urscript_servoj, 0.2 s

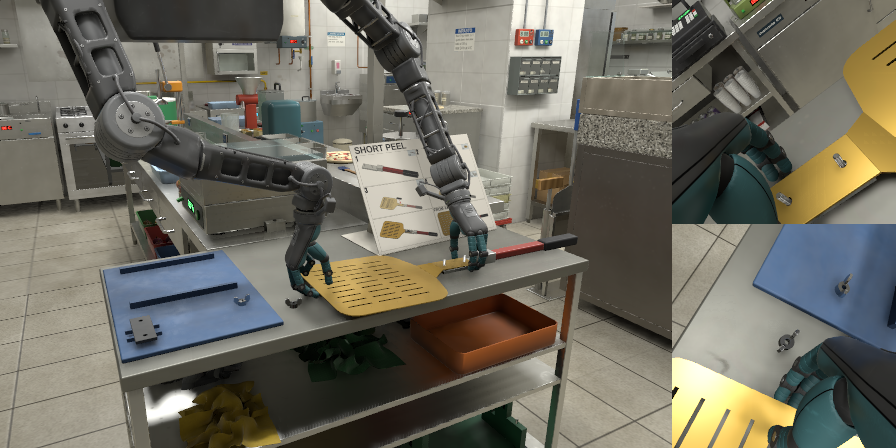R joints 23 -5 -94 69 25 -77 -168, 215 155 29, 15 53 -83, -22 -80 -55, 24, tips 16 38 123, 24 76 125, 6 77 126, -10 43 57. L joints -31 60 -22 77 3 6 54, 259 527 16, 0 0 -100, -99 14 0, 60, tips 15 -9 125, 24 -84 126, 7 -84 125, -10 -41 66. Torso joints 668. Base. Camera 1094 -365 484, -81 51 -30, 53 85 -1
servoj([0.4024, -0.0891, -1.6401, 1.1986, 0.4318, -1.3432, -2.9262]) # right
rq_move(192) # right
set_thumb([0.016, 0.038, 0.123]) # right
set_index([0.024, 0.076, 0.125]) # right
set_middle([0.006, 0.077, 0.126]) # right
set_ring([-0.010, 0.043, 0.057]) # right
servoj([-0.5461, 1.0559, -0.3832, 1.3511, 0.0458, 0.1063, 0.9354]) # left
rq_move(96) # left
set_thumb([0.015, -0.009, 0.125]) # left
set_index([0.024, -0.084, 0.126]) # left
set_middle([0.007, -0.084, 0.125]) # left
set_ring([-0.010, -0.041, 0.066]) # left
set_torso([0.668])
set_base([0.000, 0.000, 0.0000])

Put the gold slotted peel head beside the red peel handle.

servoj([0.4029, -0.0882, -1.6399, 1.2015, 0.4324, -1.3469, -2.9258]) # right
rq_move(131) # right
set_thumb([0.015, 0.023, 0.124]) # right
set_index([0.023, 0.084, 0.124]) # right
set_middle([0.006, 0.084, 0.125]) # right
set_ring([-0.010, 0.040, 0.064]) # right
rq_move(95) # left
set_base([0.000, 0.000, 0.0002])
